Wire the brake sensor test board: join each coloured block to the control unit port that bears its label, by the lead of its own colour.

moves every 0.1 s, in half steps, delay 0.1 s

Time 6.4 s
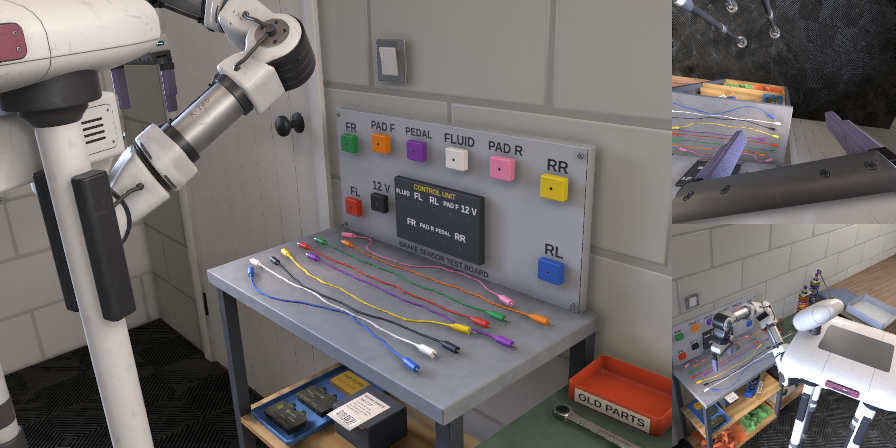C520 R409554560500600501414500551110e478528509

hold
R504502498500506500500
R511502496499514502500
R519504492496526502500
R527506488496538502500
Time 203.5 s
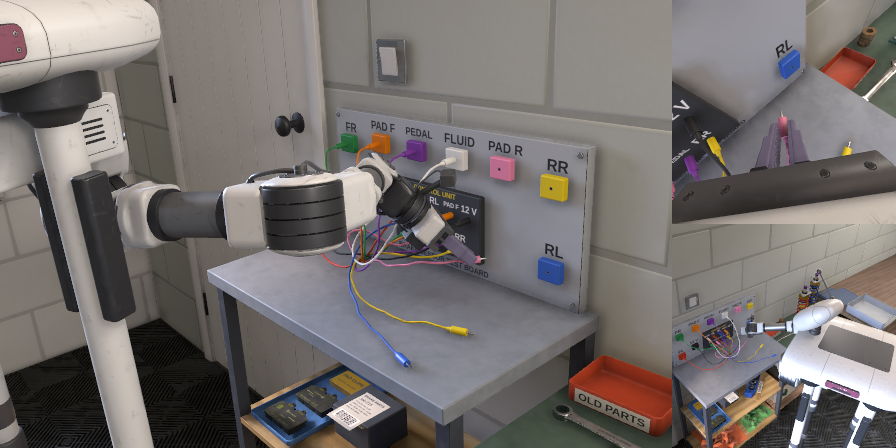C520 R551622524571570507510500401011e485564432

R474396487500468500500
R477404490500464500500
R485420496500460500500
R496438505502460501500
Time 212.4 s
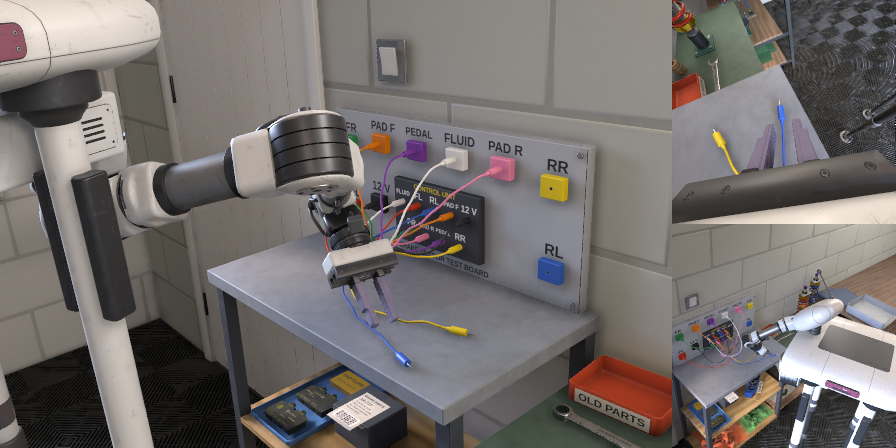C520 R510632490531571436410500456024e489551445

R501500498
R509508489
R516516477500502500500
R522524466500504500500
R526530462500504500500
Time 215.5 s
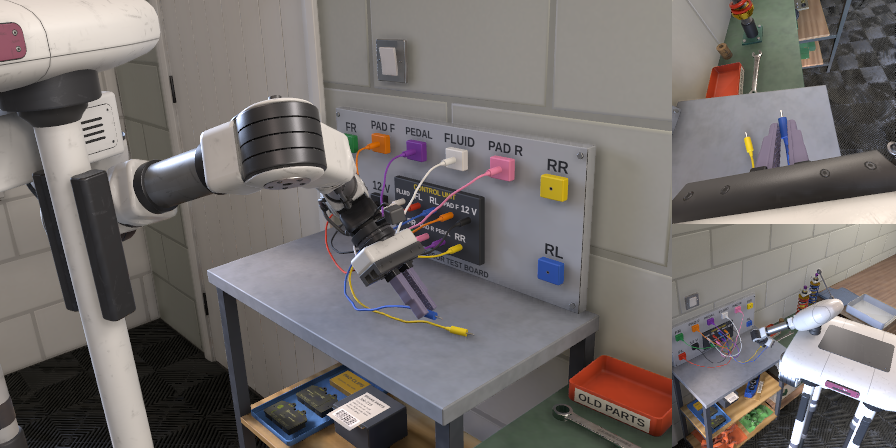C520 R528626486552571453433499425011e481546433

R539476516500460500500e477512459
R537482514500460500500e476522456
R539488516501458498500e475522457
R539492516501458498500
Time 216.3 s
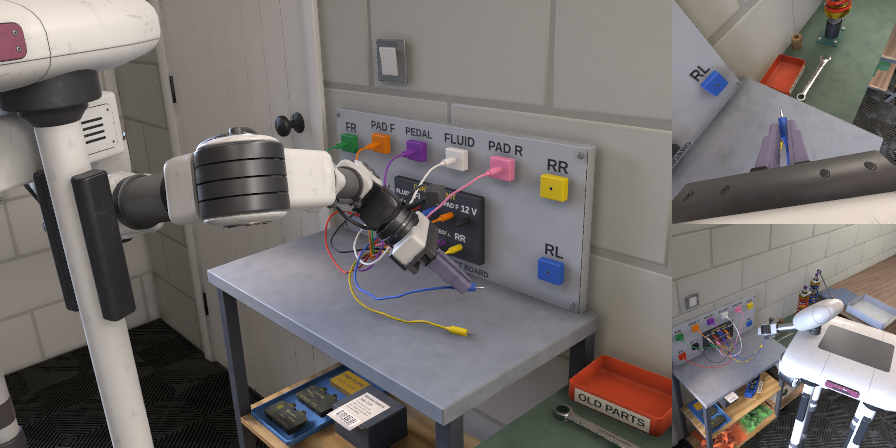C520 R544620492570571490486500401011e472551417

R537504514503458500500
R534504515503460500500e484500485
R533506516500460500500
R536508519500460500500
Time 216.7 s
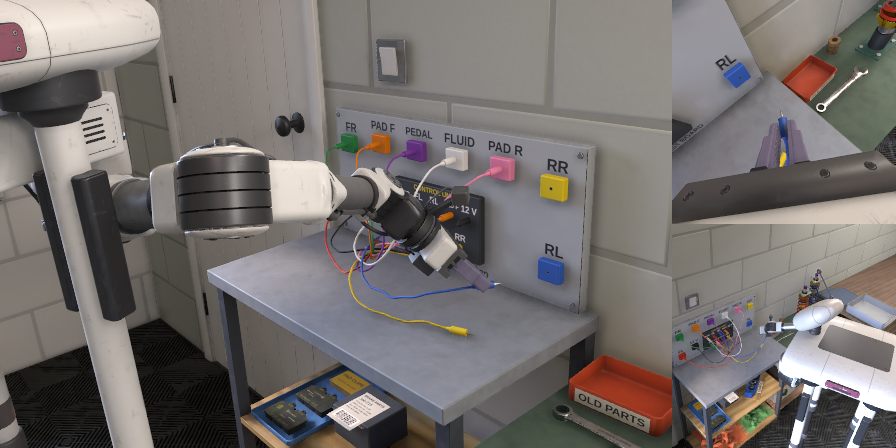C520 R552621495570571511516500401011e468552413

R541514522500460500500
R543518529500460500500
R545524536500460500500
R546526539500464500500e534494540
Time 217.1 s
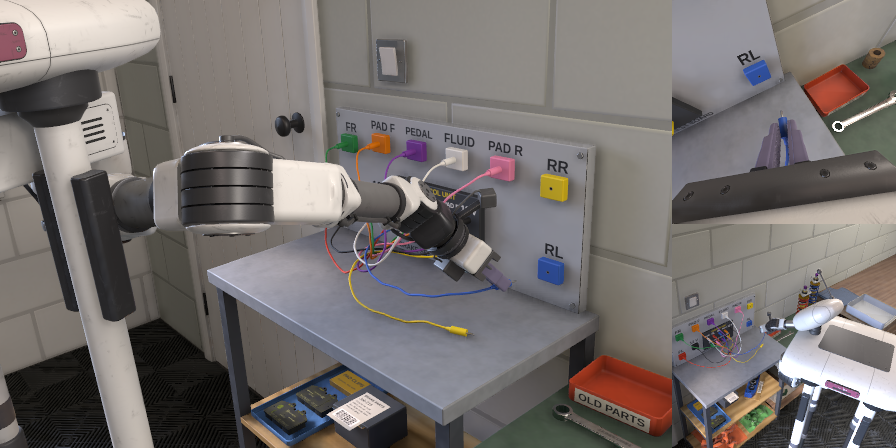C520 R560624500564571530543500410011e470551415

R539522534501474498500e533498539
R527516524501482498500e523504526
R513508513e511510509
Re505506504
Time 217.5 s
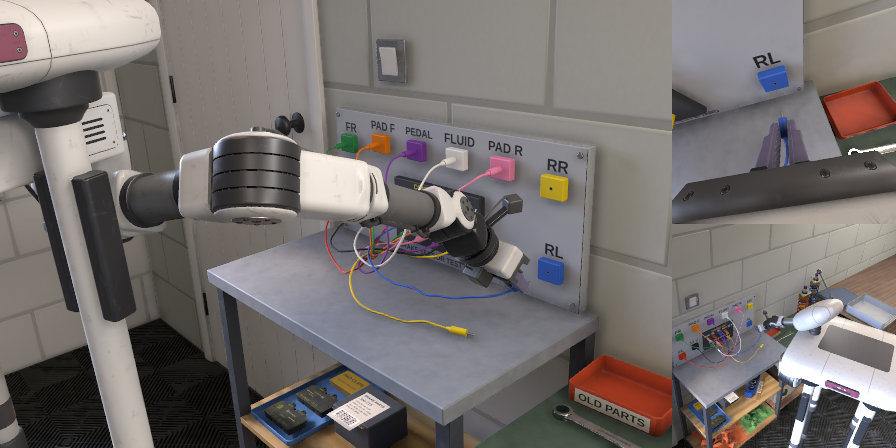C520 R568628507557570542559500420011e476551422

R500500500
hold
hold
hold
R514500511
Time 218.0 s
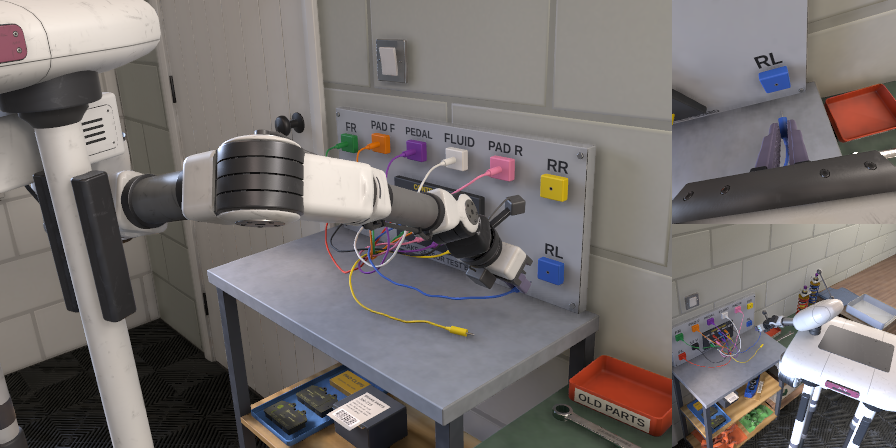C520 R569628508556570544561500421011e476552422

R528500522
R536500529
R534498527
R527498521
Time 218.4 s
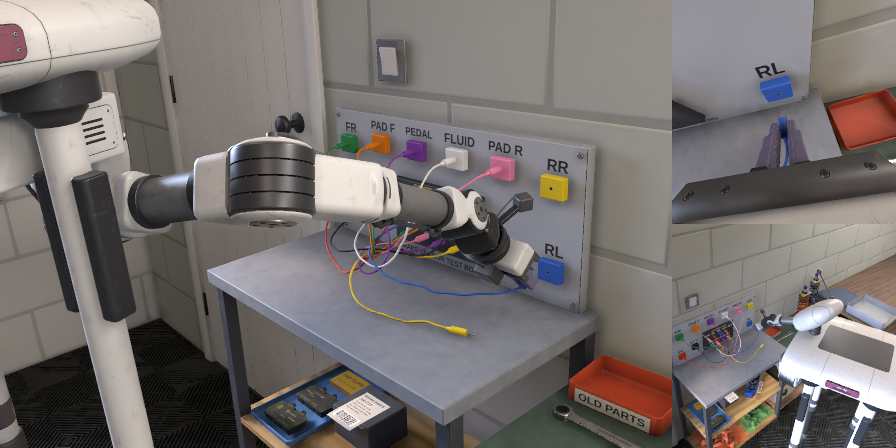C520 R573628511556571543561500421011e480554426

R518498512
R514500508
R513500510
hold
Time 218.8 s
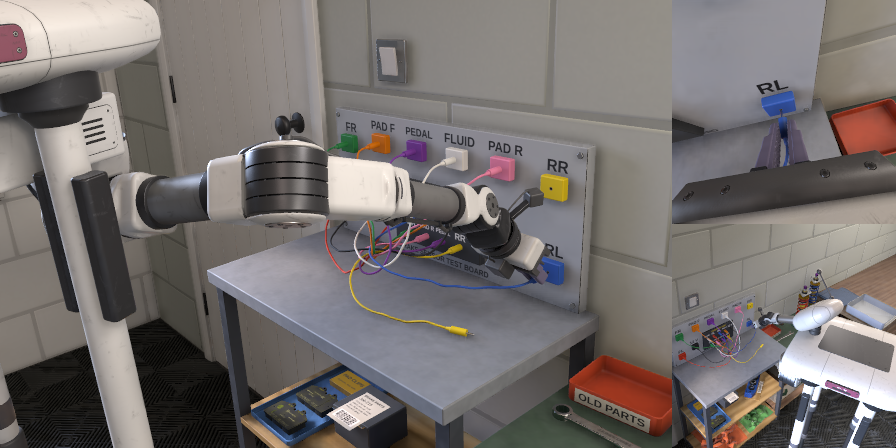C520 R578628515556570543561500421011e483556430

hold
hold
R500502500499498502500
hold
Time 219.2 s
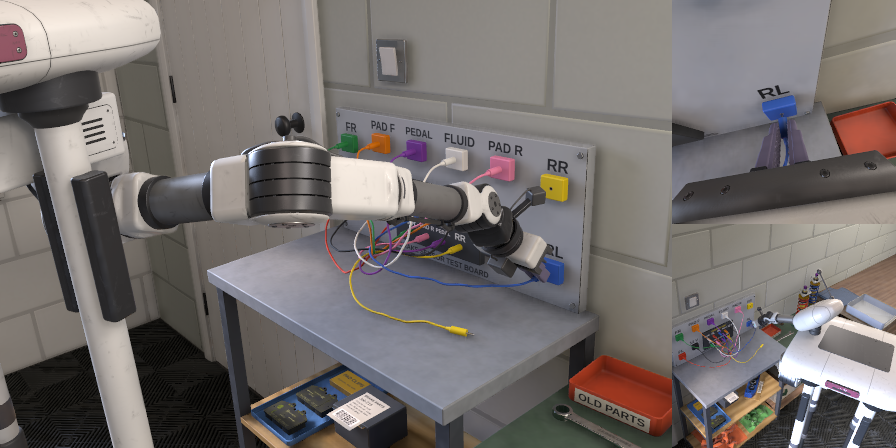C520 R579628516556570543561500421011e483556431

hold
R508502506500500500500
R514502511501500498500
R519502515
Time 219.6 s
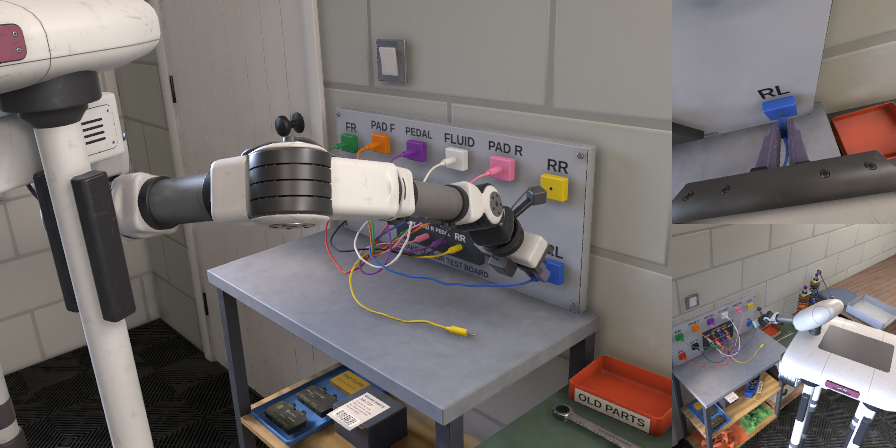C520 R579628516556571544562500421011e484557431

R520502516501500498500
hold
R517502514
hold
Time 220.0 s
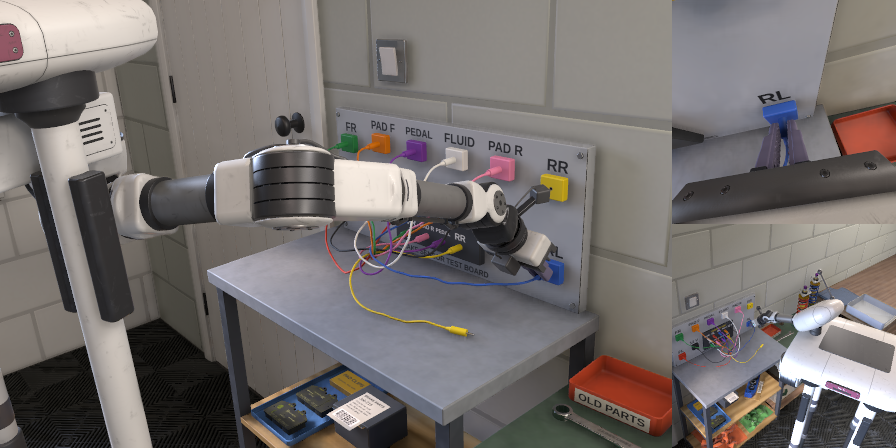C520 R580628517555571544562500421011e485558432

hold
R511502509
R506502505
R502502501501500498500
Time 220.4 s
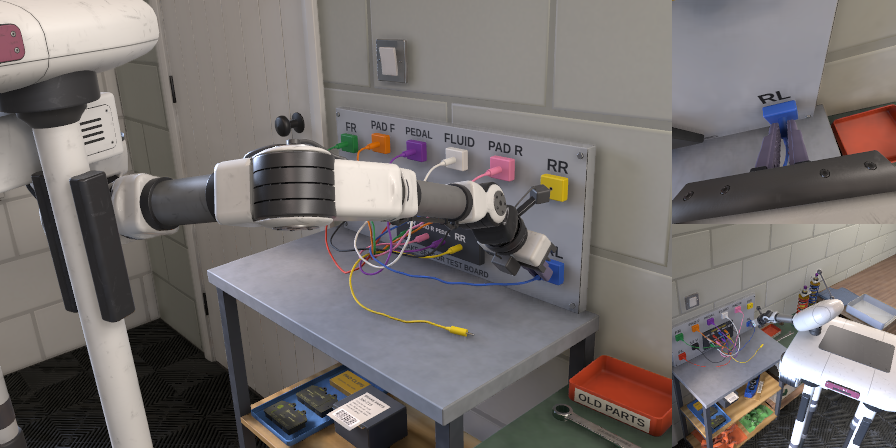C520 R580628517556571544562500421011e485558432

R498502499500500500500
R497502498
hold
hold
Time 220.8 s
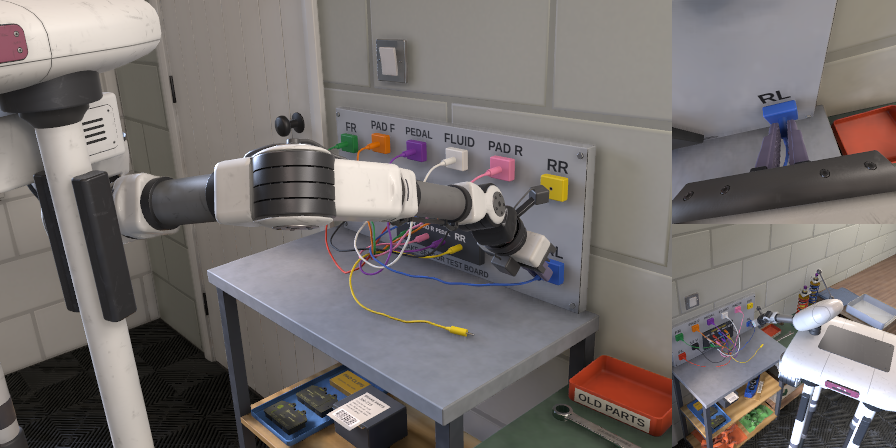C520 R580628517556570544562500421011e484557432

R500500500500500500500
hold
hold
hold
R498500499500500500513
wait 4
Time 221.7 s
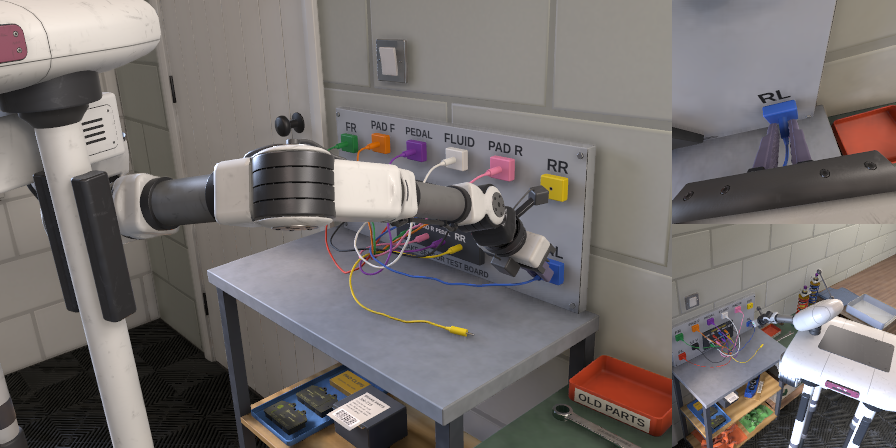C520 R580628517556570544562500421022e484557432

hold
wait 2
R491484493499500502500
R478466485499502502500
R465450477499508502500
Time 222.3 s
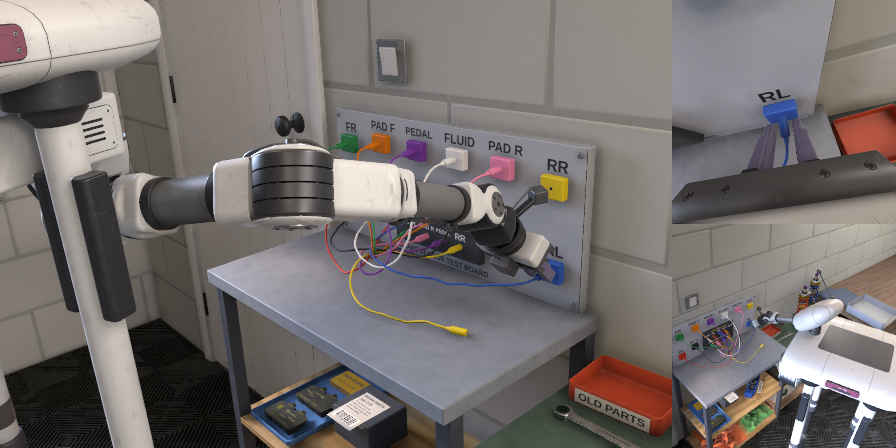C520 R579627516556570544562500421024e484556431

R450446476499516502500e464448471
R445460479499528502500e466474465
R447478486500536500500e478508467
R449492490500540500500e489514478
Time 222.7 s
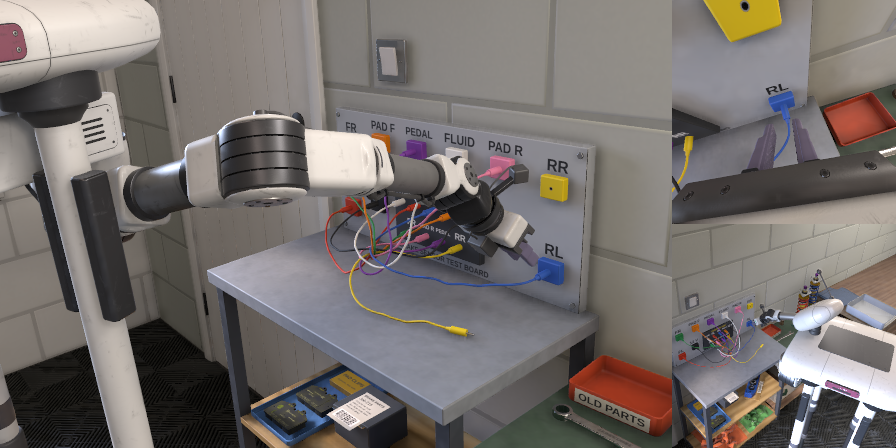C520 R570617511560571537552500415024e477548425

R451494491500542500500
R451494491501542498500
R449498490500542500500
R448504492500542500500
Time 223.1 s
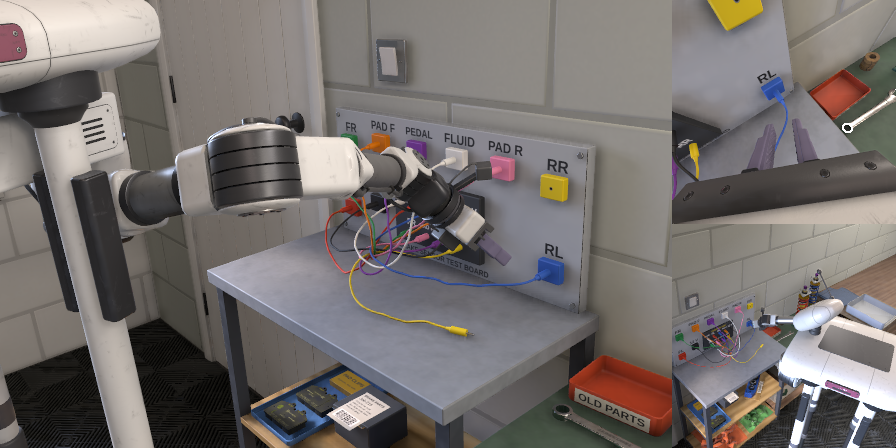C520 R559615509569571518525500403024e475549423

R447510493500540500500
R446518490500540500500
R446524490499542502500e524500534
R446532490499542502500e529506541
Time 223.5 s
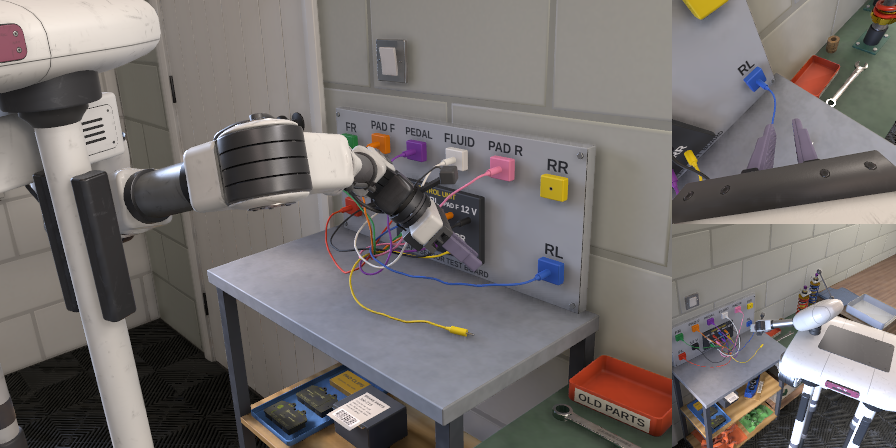C520 R548617507571570498496500400024e478549426

R445540492499540502500
R445550492499540502500
R449552493500536500500
R463546496500528500500
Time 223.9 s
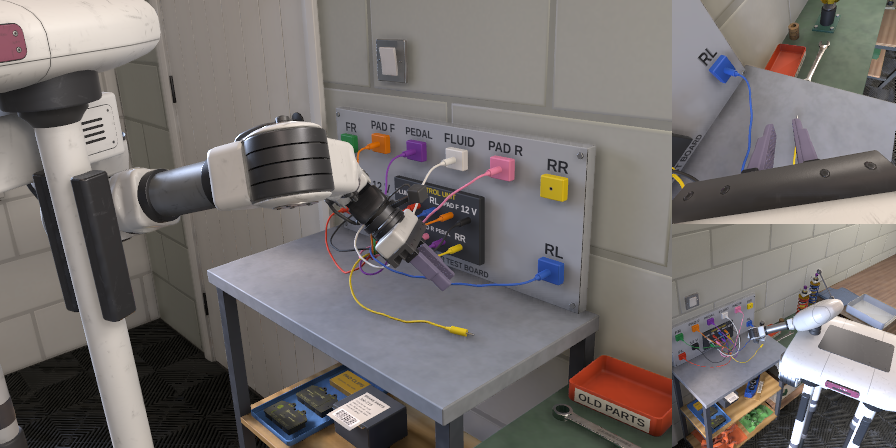C520 R537625505567571477467500406024e484552434

R475532496500518500500e514506527
R487518497499510502500e508492522
hold
hold
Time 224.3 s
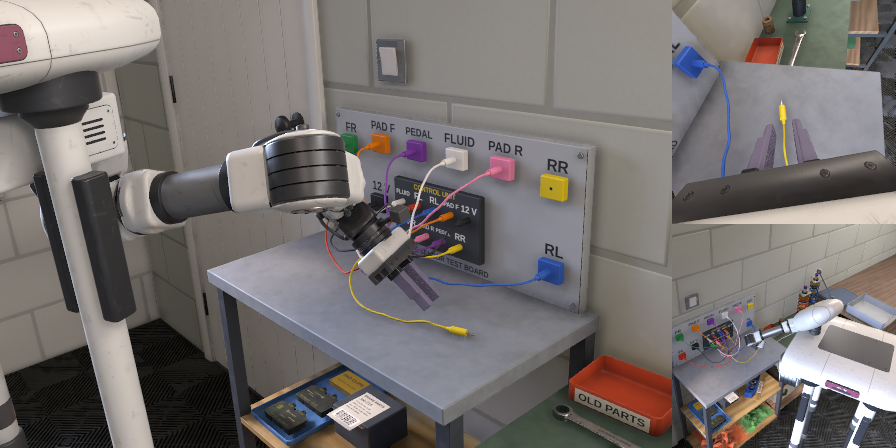C520 R531632504563570467454500411024e488555440

hold
R512508494500502500500
R524516489500506500500
R536524483500510500500
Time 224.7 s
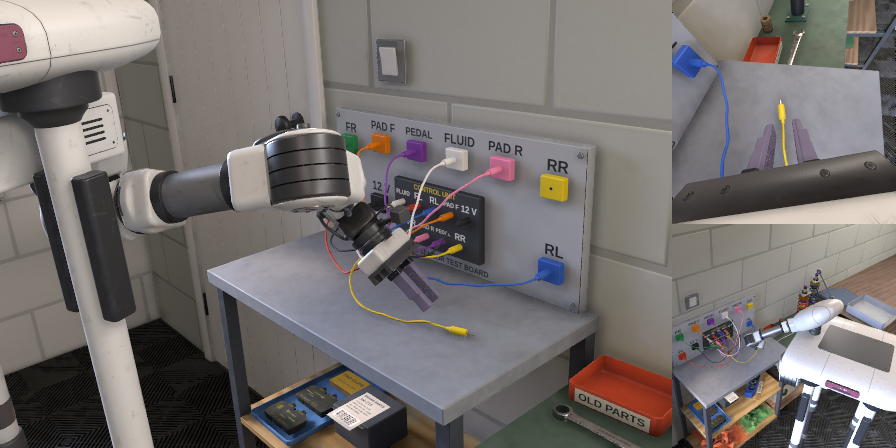C520 R532633504562571466453500412024e488555440

R541530481500510500500
R534534483500508500500
R522534489500506500500
R509530495
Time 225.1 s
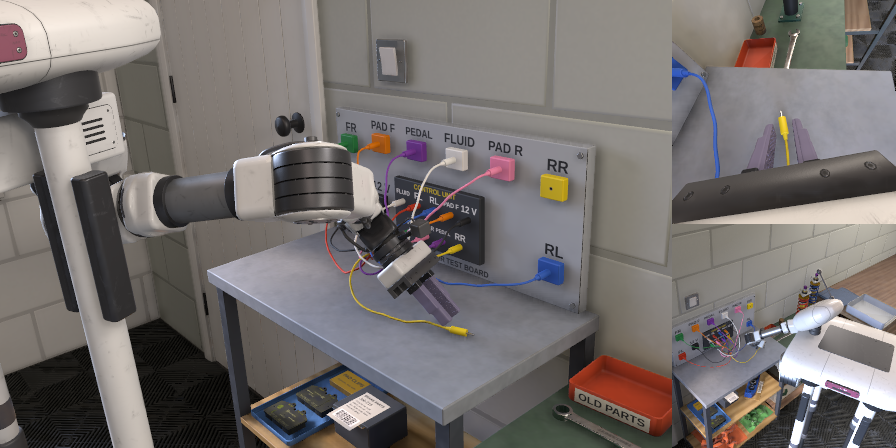C520 R539639500560571462447500415024e489560441

R504524498
R500514500
hold
hold
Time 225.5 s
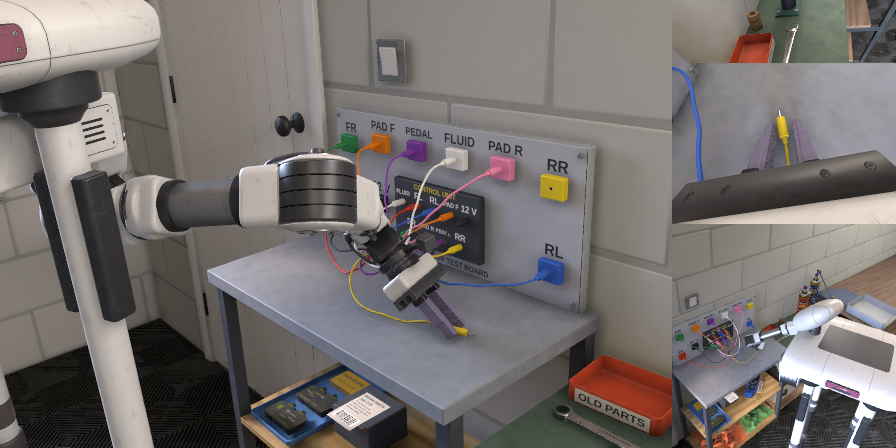C520 R541643500560570461446500416024e490563442

R500502500500500500476
hold
hold
hold
hold
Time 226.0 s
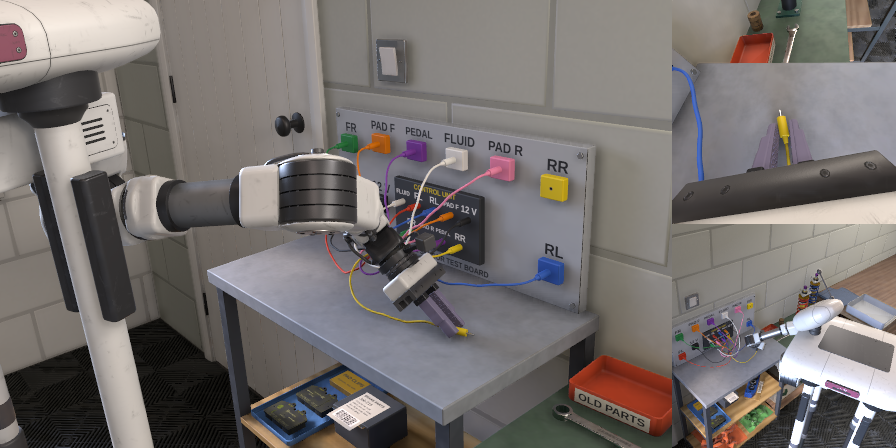C520 R541643500560570462446500416012e490563442

hold
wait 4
R500484497
R502464497499498502500
R510436500500488500500
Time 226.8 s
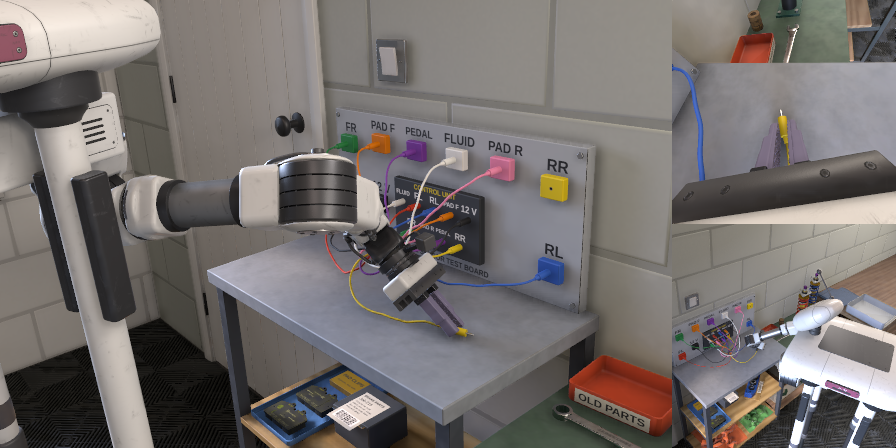C520 R541643500560570462446500416011e490562441

R518418504502478501500
R523404506502470501500
R525400507500464500500e459450452
R526404506501460498500e457472445
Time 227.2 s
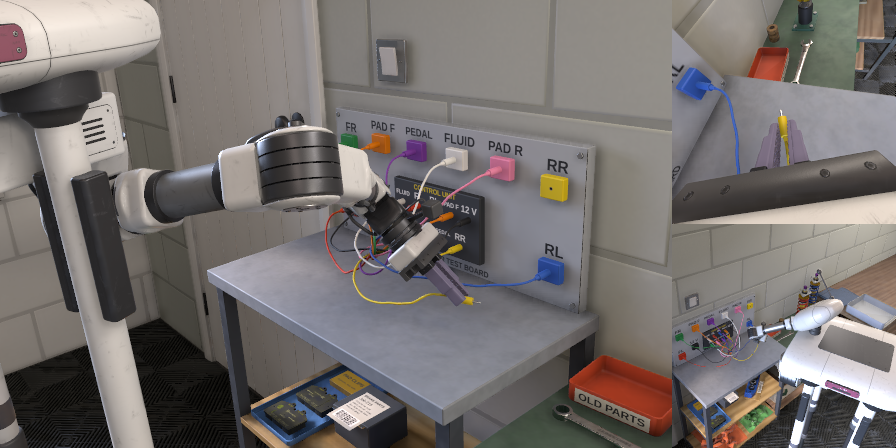C520 R544627500564571470458500409011e485552436

R526414503501460498500e457482445
R526426500500462500500e462506445
R524438499500462500500e464514446
R524450496500462500500e463508450
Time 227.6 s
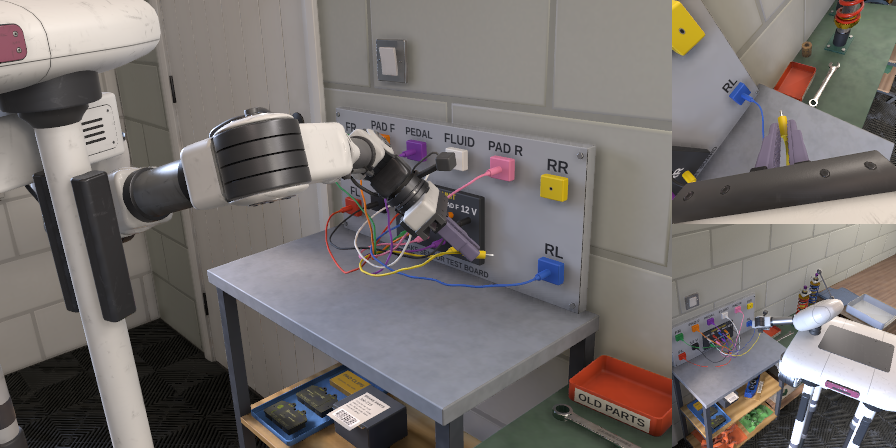C520 R548610501569571487482500402011e476548424

R522454495501462498500
R518462494501462498500
R516468492501462498500
R518472494500460500500
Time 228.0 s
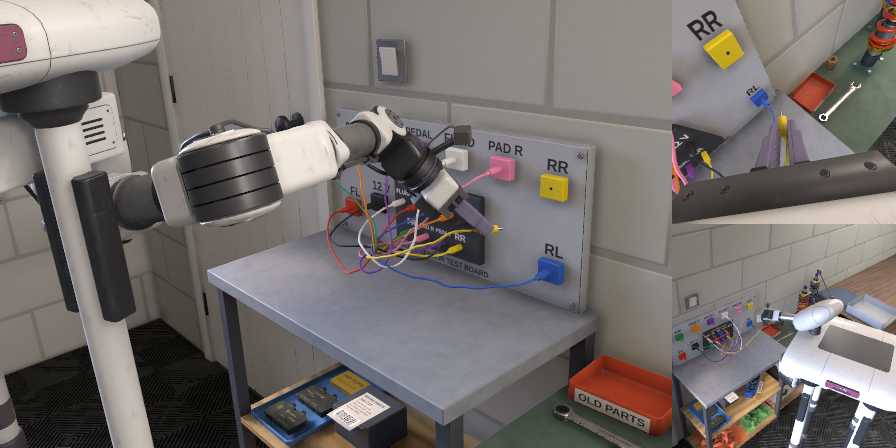C520 R553599501570571509512500401011e469549415

R519474495500460500500
R524476501500460500500
R531480509500462500500
R541484522500464500500
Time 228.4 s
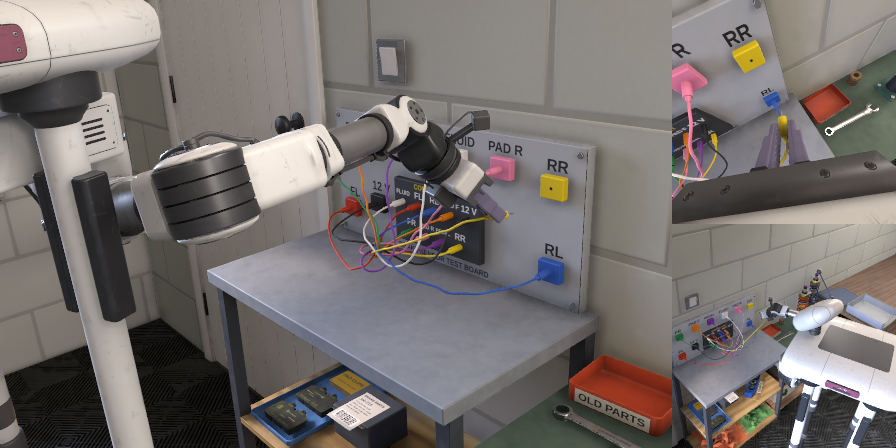C520 R557593500565571528540500408011e464551410

R546490532500468500500
R541496532500476500500
R530500526501484498500
R514500514
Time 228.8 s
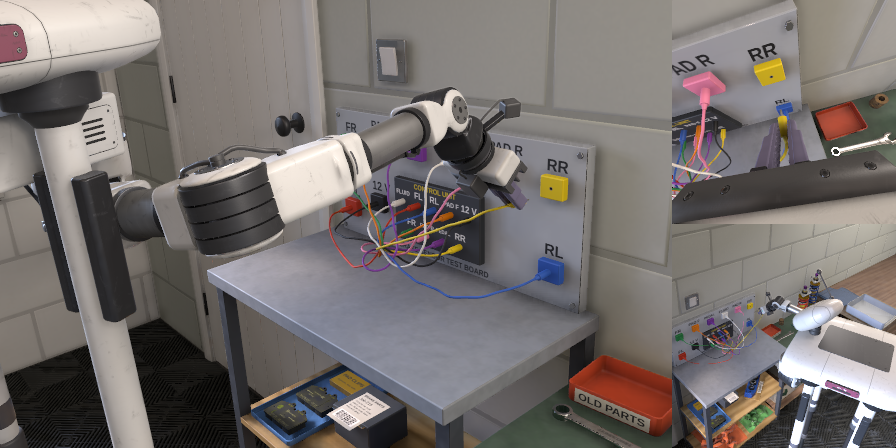C520 R566591505556571542559501419011e471556414

R505500504498498499500
hold
hold
R511498509
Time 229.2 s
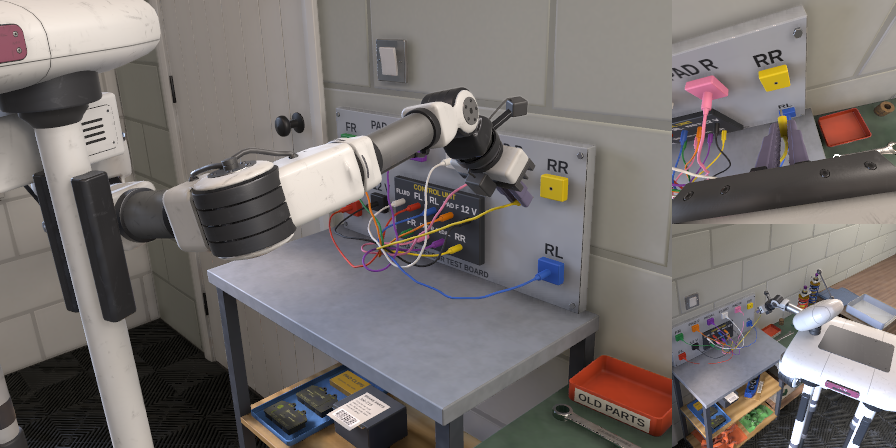C520 R568591507556571544562500421011e472557416

R522496517
R531496525
R533498526
R527498524
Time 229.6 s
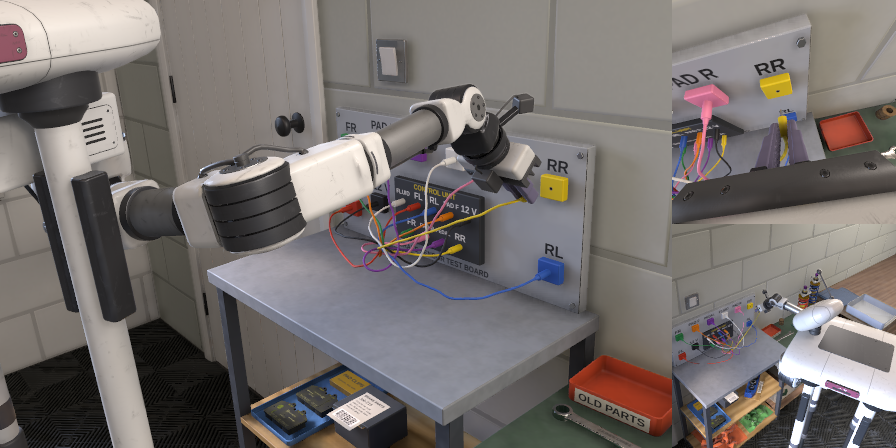C520 R572590510556571543562500421011e476557420

R520498516
R514498511
R513500510
R511500509
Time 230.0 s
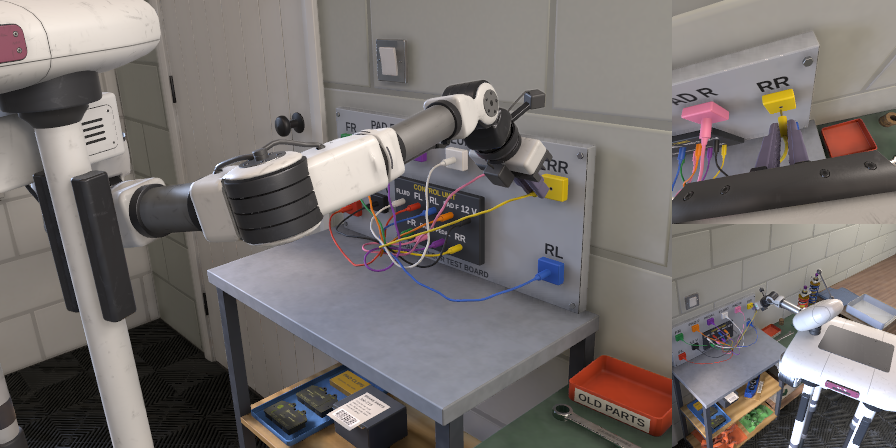C520 R576590514556571543562500421011e480558424

R509500507
R508500506
hold
hold
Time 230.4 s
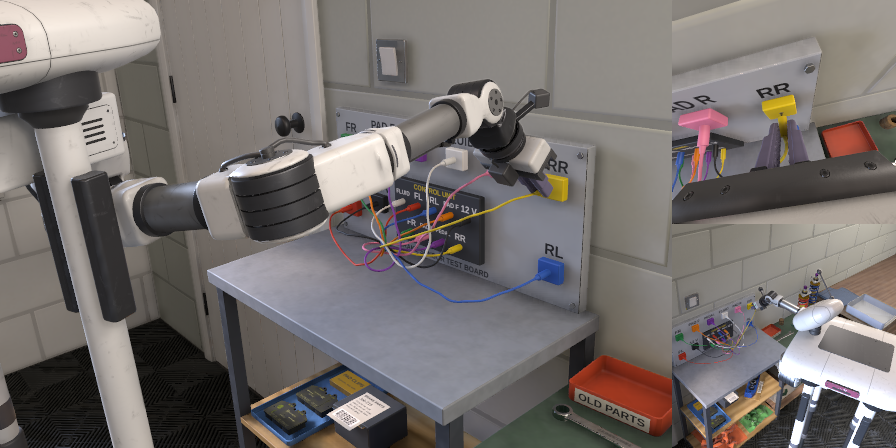C520 R578590516556571543562500421011e481558426

hold
R507500508501500498500
R514500514
R518498517502500497500
R523498519
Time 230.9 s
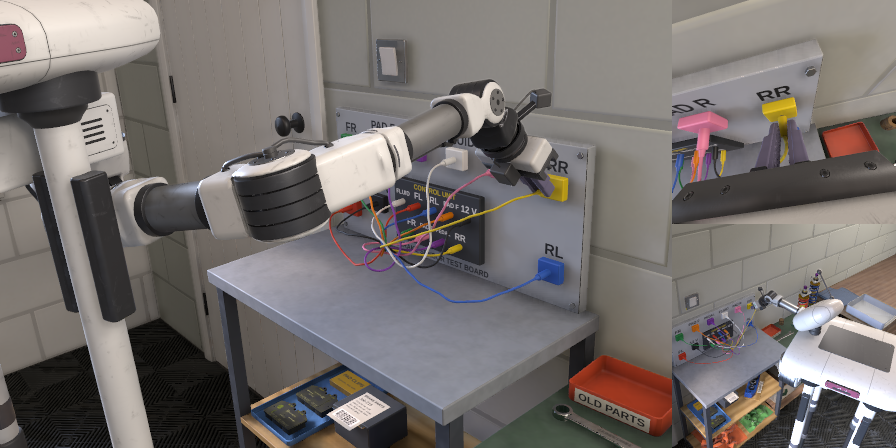C520 R579590516556571543561500421011e482558427

R523498519
hold
hold
R527498521
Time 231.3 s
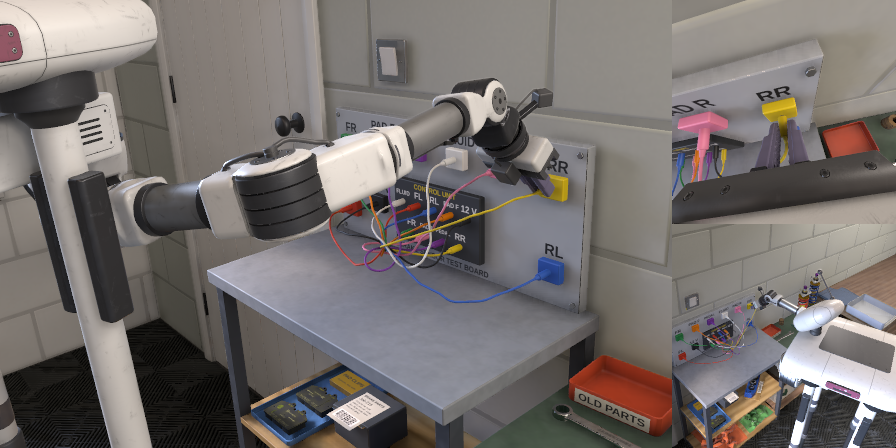C520 R579590516555572543562500421011e482558428

R528498522506500492500
R530498524
hold
R525496520503500492500
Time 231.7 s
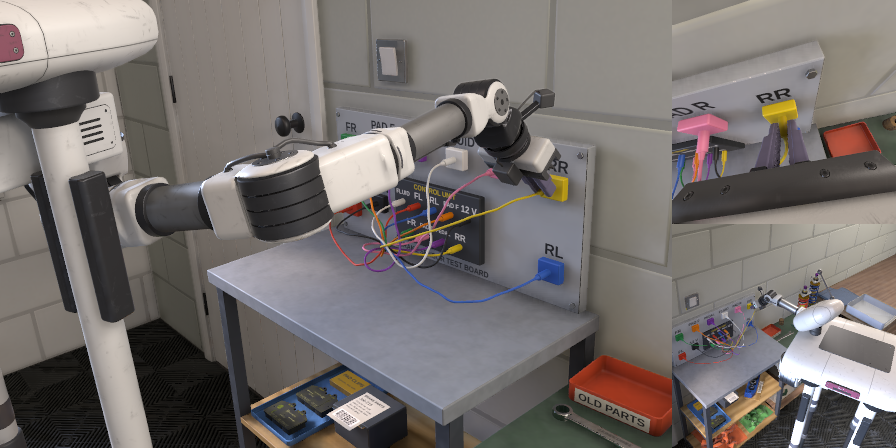C520 R580590517555572544562501421011e483559428

hold
hold
R516496515
R510496510503500492500
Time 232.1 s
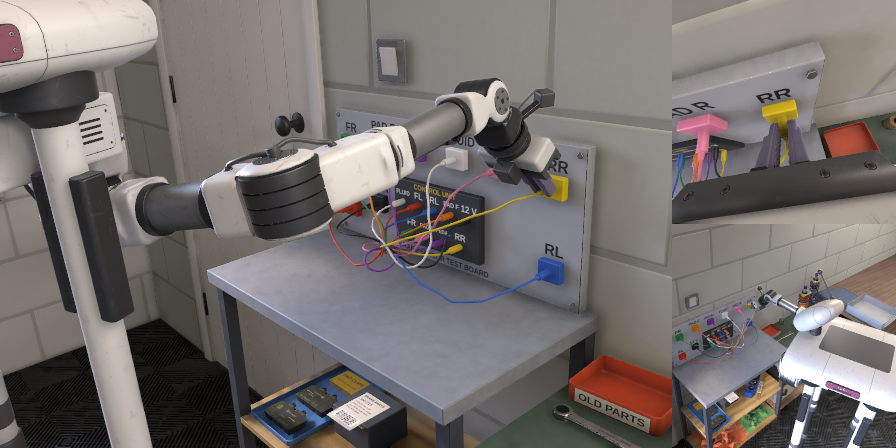C520 R580590517554572543562500421011e483558429

R502496504501500496500
R497496500
R496496499
hold
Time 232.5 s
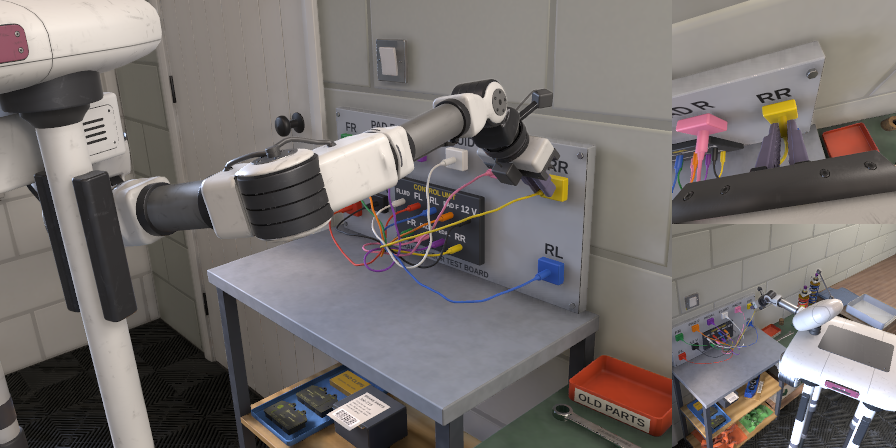C520 R580590517556571543561500421011e482558428

hold
R498498499500500500500
hold
R498498499
hold
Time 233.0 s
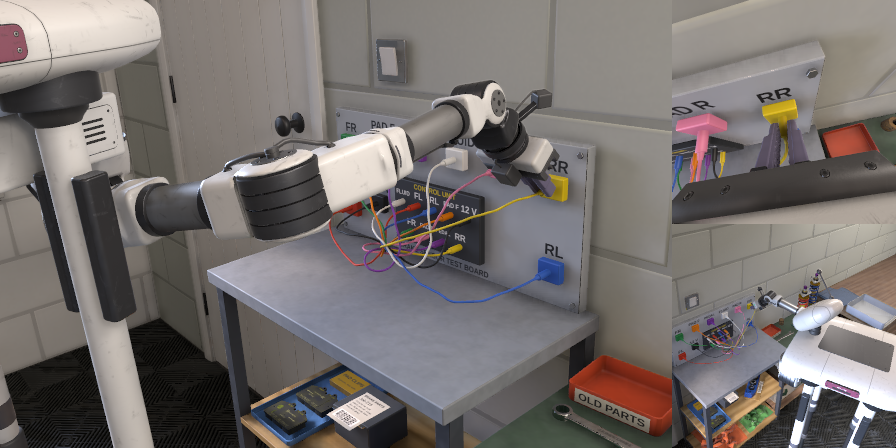C520 R580590517556571543561499421011e482558428

R500500500
hold
hold
hold
R500500500500500500513
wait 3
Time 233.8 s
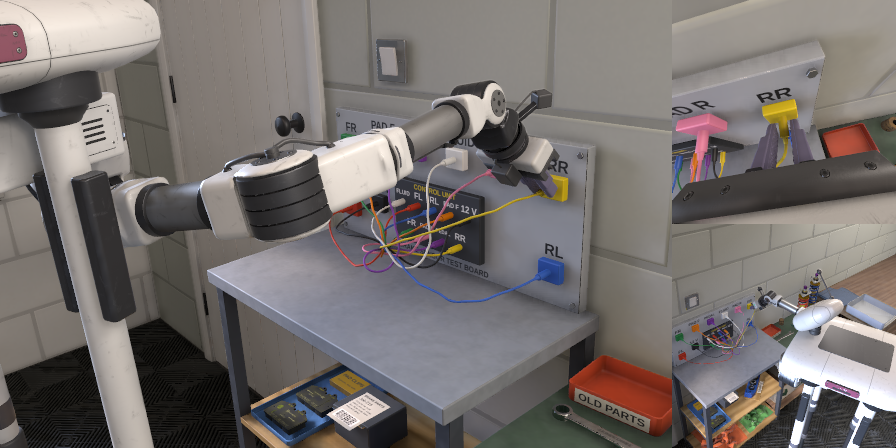C520 R580590517556571543561499421024e482558428

hold
Re504516501
Re507532501
R500500500502498501500e509540502
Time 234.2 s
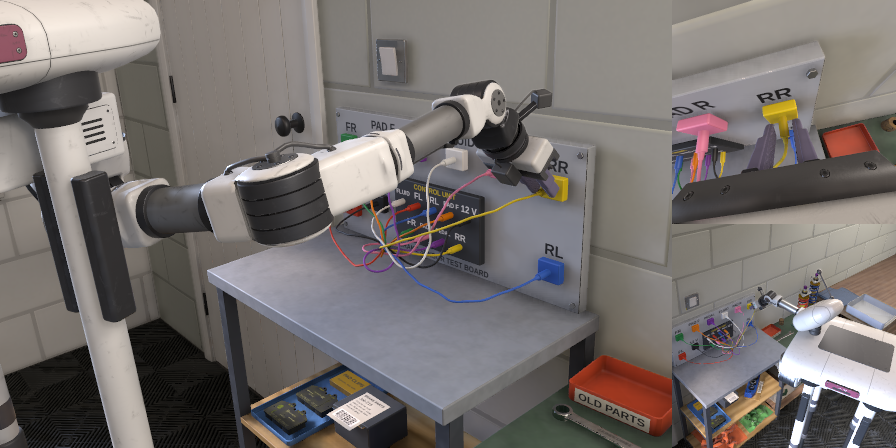C520 R580590517556571543561499421024e482559428

R494488495e502524497
R483472486500500500500e491504485
R469454478e482480478
R461444469
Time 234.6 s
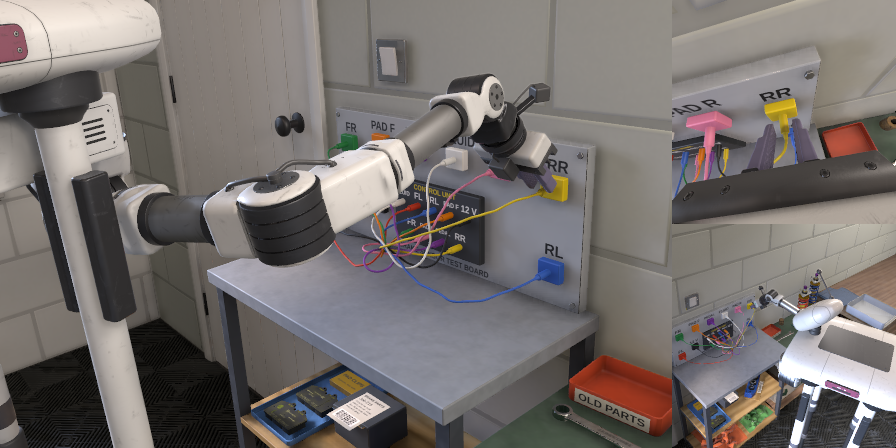C520 R577586515556571544562500421024e482564426

R450446460
R437454450
R428464443
R425472440
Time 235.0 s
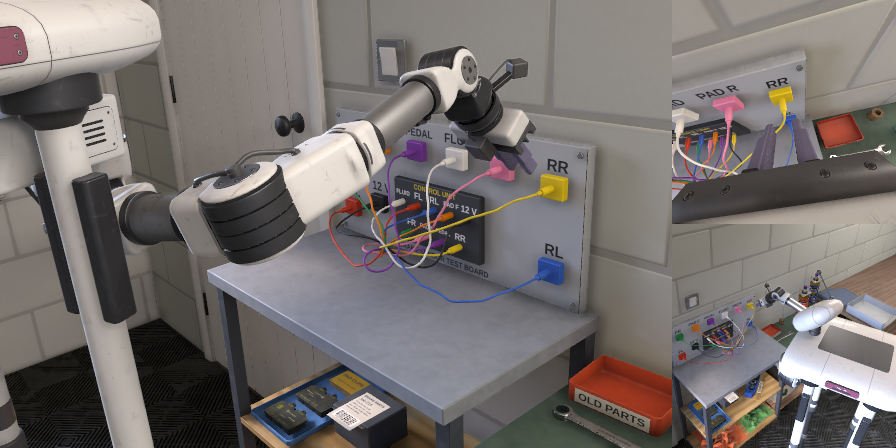C520 R566576506556571543562500421024e474559418

R433482449
R449488462
R472494478
R489500491
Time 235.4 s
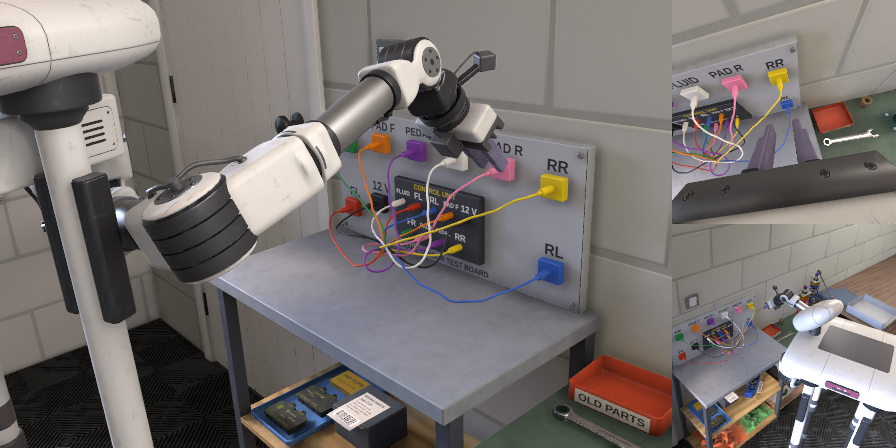C520 R554572496556571544562500421024e463558407

hold
R500500500
hold
hold
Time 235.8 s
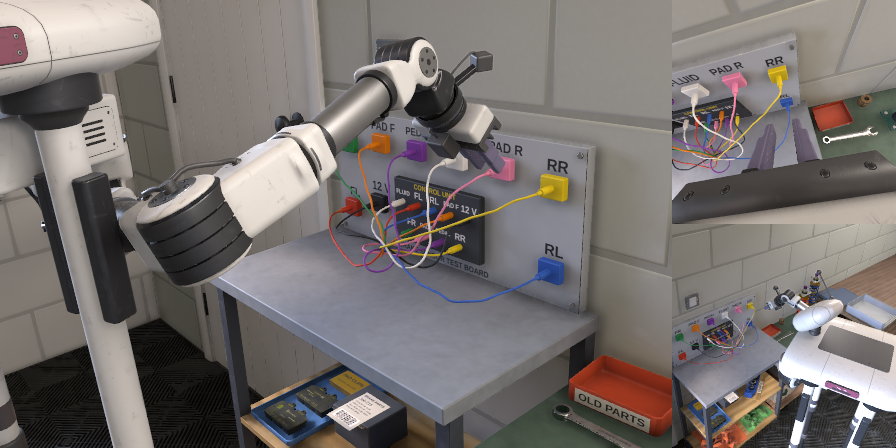C520 R553572496556571544562500421024e461558406

hold
hold
hold
hold
